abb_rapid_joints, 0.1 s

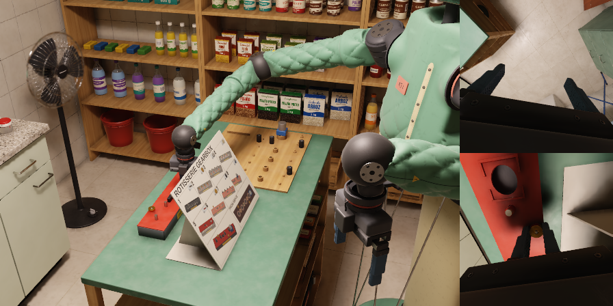R joints 57 54 -75 93 -110 79 160, 779 -384 60, 0 -1 -100, -86 52 0, 22. L joints 116 76 -105 102 98 -98 26, 694 581 486, 0 0 -100, 0 100 0, 110. Torso joints 888. Base. Camera 1138 1199 1135, -27 -82 -50, -94 33 -3
T_ROB_R: MoveAbsJ [57.1,54.1,-74.7,93.3,-110.3,79.3,159.8], vmax, fine, tool0;
T_ROB_R: g_MoveTo 22.3;
T_ROB_L: MoveAbsJ [115.8,76.3,-104.9,102.1,97.8,-98.3,25.6], vmax, fine, tool0;
T_ROB_L: g_MoveTo 110.0;
Set_torso [888.4];
Set_base [0.0,0.0,0.0];

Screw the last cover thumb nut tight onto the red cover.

T_ROB_R: MoveAbsJ [56.7,54.1,-74.1,93.3,-110.5,79.1,163.9], vmax, fine, tool0;
T_ROB_R: g_MoveTo 0.3;
